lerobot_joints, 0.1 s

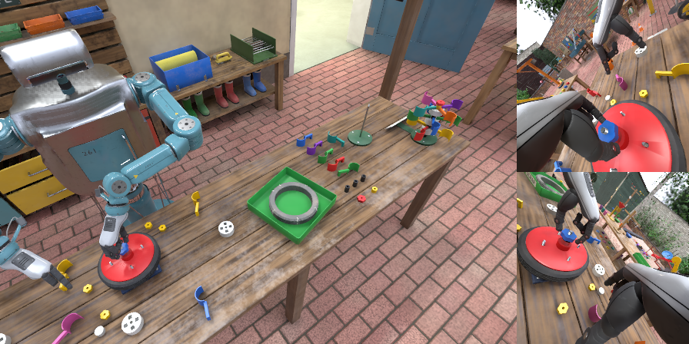R joints 81 69 -77 114 72 -53 17, 512 -271 152, -1 0 -100, 86 52 -1, 71, tips 15 -12 123, 16 104 124, 6 44 75. L joints 91 11 -90 92 56 -60 43, 520 -82 141, 0 1 -100, -71 70 0, 27, tips 16 -18 125, 15 -75 125, 6 -45 64. Torso joints 242. Base. Camera 1160 55 946, -59 37 -72, 57 82 -4
{"right_j1.pos": 80.8, "right_j2.pos": 69.1, "right_j3.pos": -76.5, "right_j4.pos": 114.5, "right_j5.pos": 71.5, "right_j6.pos": -52.8, "right_j7.pos": 17.0, "right_grip.pos": 74, "right_thumb_x.pos": 15.3, "right_thumb_y.pos": -12.3, "right_thumb_z.pos": 122.8, "right_index_x.pos": 15.5, "right_index_y.pos": 103.6, "right_index_z.pos": 124.4, "right_middle_x.pos": 6.2, "right_middle_y.pos": 43.8, "right_middle_z.pos": 74.6, "left_j1.pos": 91.2, "left_j2.pos": 11.2, "left_j3.pos": -90.4, "left_j4.pos": 91.8, "left_j5.pos": 56.2, "left_j6.pos": -59.6, "left_j7.pos": 43.3, "left_grip.pos": 28, "left_thumb_x.pos": 15.8, "left_thumb_y.pos": -18.0, "left_thumb_z.pos": 124.6, "left_index_x.pos": 15.4, "left_index_y.pos": -74.8, "left_index_z.pos": 125.3, "left_middle_x.pos": 6.2, "left_middle_y.pos": -45.2, "left_middle_z.pos": 63.7, "t1.pos": 241.6, "forward.pos": 0.0, "left.pos": 0.0, "turn_left.pos": 0.0}

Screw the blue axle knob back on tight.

{"right_j1.pos": 80.8, "right_j2.pos": 69.1, "right_j3.pos": -76.5, "right_j4.pos": 114.5, "right_j5.pos": 71.5, "right_j6.pos": -52.9, "right_j7.pos": 17.0, "right_grip.pos": 71, "right_thumb_x.pos": 15.2, "right_thumb_y.pos": -8.3, "right_thumb_z.pos": 123.8, "right_index_x.pos": 15.5, "right_index_y.pos": 102.5, "right_index_z.pos": 124.6, "right_middle_x.pos": 6.5, "right_middle_y.pos": 44.0, "right_middle_z.pos": 74.3, "left_j1.pos": 91.2, "left_j2.pos": 11.2, "left_j3.pos": -90.4, "left_j4.pos": 91.8, "left_j5.pos": 56.3, "left_j6.pos": -59.6, "left_j7.pos": 43.3, "left_grip.pos": 29, "left_thumb_x.pos": 15.8, "left_thumb_y.pos": -18.5, "left_thumb_z.pos": 124.5, "left_index_x.pos": 15.4, "left_index_y.pos": -75.1, "left_index_z.pos": 125.3, "left_middle_x.pos": 6.2, "left_middle_y.pos": -44.6, "left_middle_z.pos": 69.4, "t1.pos": 241.6, "forward.pos": 0.0, "left.pos": 0.1, "turn_left.pos": 0.0}
